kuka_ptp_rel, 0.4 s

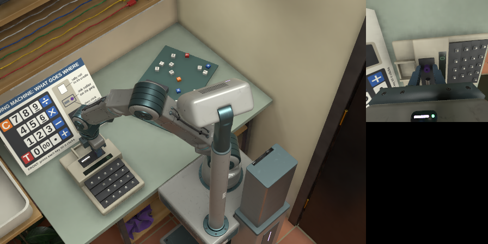R joints -55 32 -22 108 17 43 -67, 445 297 100, 0 0 -100, -100 -1 0, 30. Torso joints 541. Base. Camera -530 623 1674, 45 -35 -82, -65 -76 -3

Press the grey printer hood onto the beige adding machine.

PTP_REL {A1 0.32, A2 -1.94, A3 -0.55, A4 0.10, A5 -1.04, A6 1.68, A7 -0.06}
